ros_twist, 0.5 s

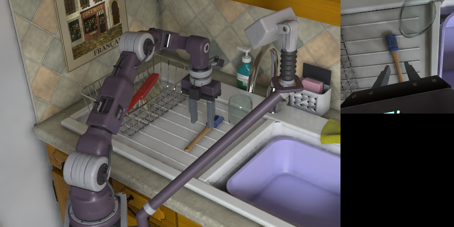R 508 -314 958, 0 0 -100, -62 -79 0, 48. Camera -937 -164 1932, 84 -3 -54, -8 -99 -6

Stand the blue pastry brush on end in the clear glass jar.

twist: {linear: {x: -0.001, y: 0.001, z: -0.066}, angular: {x: 0.00, y: 0.00, z: 0.00}}
gripper: {position: 0.048}
